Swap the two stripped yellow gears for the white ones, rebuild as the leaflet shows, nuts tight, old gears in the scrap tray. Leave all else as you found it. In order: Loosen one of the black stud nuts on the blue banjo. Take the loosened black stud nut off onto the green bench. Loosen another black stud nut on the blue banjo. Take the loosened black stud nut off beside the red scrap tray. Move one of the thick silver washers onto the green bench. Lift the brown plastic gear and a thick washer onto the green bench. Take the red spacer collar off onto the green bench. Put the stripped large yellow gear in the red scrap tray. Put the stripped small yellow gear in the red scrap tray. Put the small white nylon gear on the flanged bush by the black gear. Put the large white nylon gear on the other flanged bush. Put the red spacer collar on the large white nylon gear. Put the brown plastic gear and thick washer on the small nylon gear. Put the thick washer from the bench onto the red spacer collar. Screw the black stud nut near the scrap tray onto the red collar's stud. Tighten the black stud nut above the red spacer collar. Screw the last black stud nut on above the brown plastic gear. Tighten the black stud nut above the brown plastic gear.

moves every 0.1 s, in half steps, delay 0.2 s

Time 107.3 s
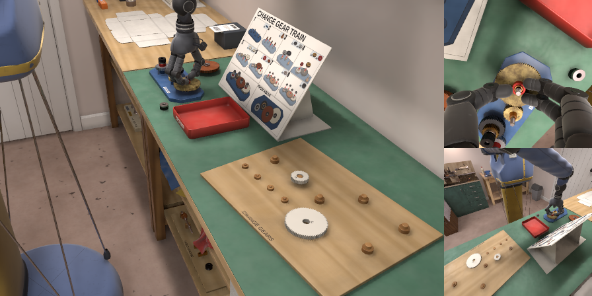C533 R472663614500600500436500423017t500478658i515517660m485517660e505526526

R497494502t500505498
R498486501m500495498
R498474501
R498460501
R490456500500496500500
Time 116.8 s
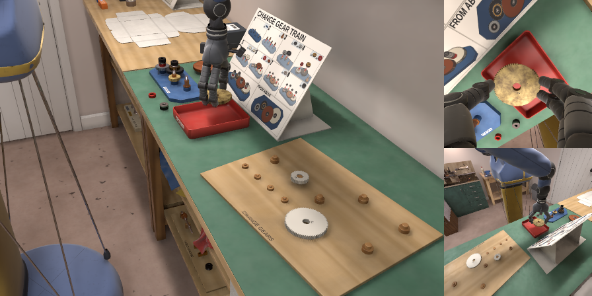C533 R498654569499600500462500407085t500442676i515549678m485550678e509514477

R497510502
hold
hold
hold
R496510498
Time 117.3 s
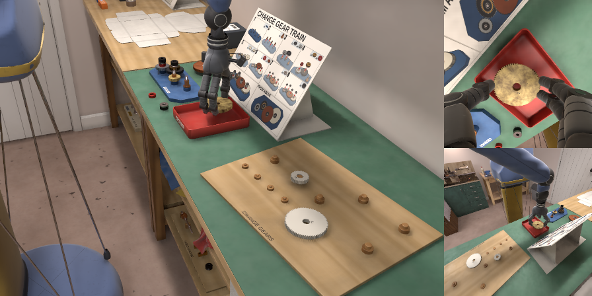C533 R498659568500600500461500408085t500442676i515549678m485550678e509515479

R496522498
R497524500
R498522501
R496520501
R496516501
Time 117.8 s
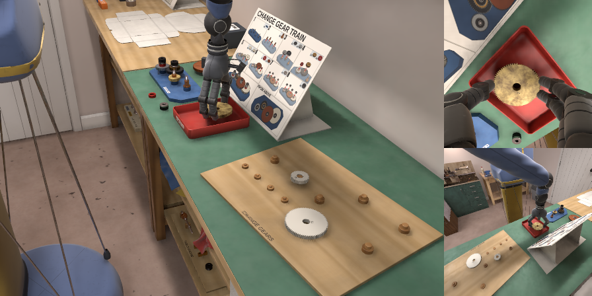C533 R498664568500600500461500408085t500442676i515549678m485550678e510519479

R498510501
R498506501
R498502501
hold
hold
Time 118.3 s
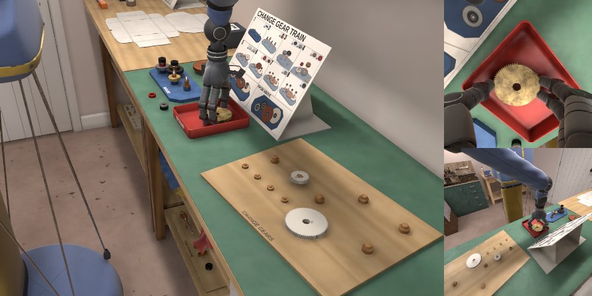C533 R498668568500600500461500408085t500442676i515549678m485550678e510522480

Rt500512500i500491499m500491499
Rt500504500i500497500m500497500
Rt500499500i500501500m500501500
Rt500498500i500502500m500502500
Rt500497500i500503500m500503500
Rt500496500i500504500m500504500
Ri500509500m500509500
Rt500499500
Rt500501500m500505500
